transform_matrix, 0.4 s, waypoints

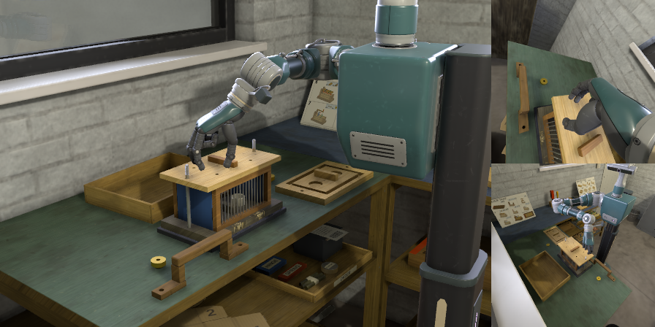R 422 62 1046, 3 2 -100, 72 69 4, 42, tips 15 18 124, 24 75 125, 7 76 125, -10 40 66, -22 39 60. Base. Camera -317 1100 1486, 50 -80 -33, -85 -53 -1
matrix: -0.695 0.718 0.032 0.422 0.719 0.695 0.020 0.062 -0.008 0.037 -0.999 1.046; gripper: 0.042; thumb: 0.015 0.018 0.124; index: 0.024 0.075 0.125; middle: 0.007 0.076 0.125; ring: -0.010 0.040 0.066; little: -0.022 0.039 0.060
base: 0.000 0.000 0.000

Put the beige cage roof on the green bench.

matrix: -0.961 0.276 0.023 0.456 0.277 0.960 0.040 -0.011 -0.011 0.045 -0.999 1.059; thumb: 0.015 0.019 0.124; ring: -0.010 0.041 0.066; little: -0.021 0.039 0.059
